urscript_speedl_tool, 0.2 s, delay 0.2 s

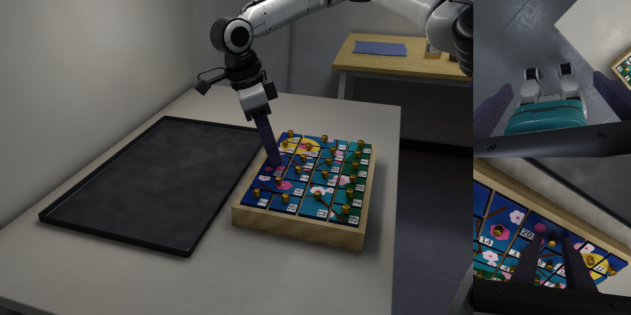R 75 413 772, 33 94 3, -6 -1 100, 32. L 264 122 316, 0 100 0, -57 0 82, 128. Base. Camera 484, 0 48 88, 100 1 0

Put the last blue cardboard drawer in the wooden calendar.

speedl(in_tool([-0.082, 0.003, -0.205, 0.02, 0.06, -0.01]), a=5) # right
rq_move(168) # right
speedl(in_tool([0.000, 0.000, 0.000, 0.00, 0.00, 0.00]), a=5) # left
rq_move(0) # left
set_base([0.000, 0.000, 0.00])
